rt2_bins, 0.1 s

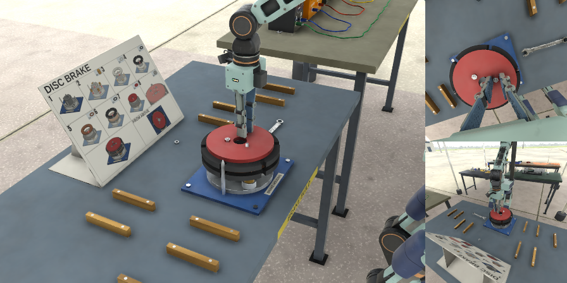R 527 214 138, 0 0 -100, -13 -99 0, 21. Base. Camera 102 1173 758, 40 -74 -53, -89 -46 -3

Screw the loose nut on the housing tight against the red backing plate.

0 128 128 128 128 128 171 217 128 128 128
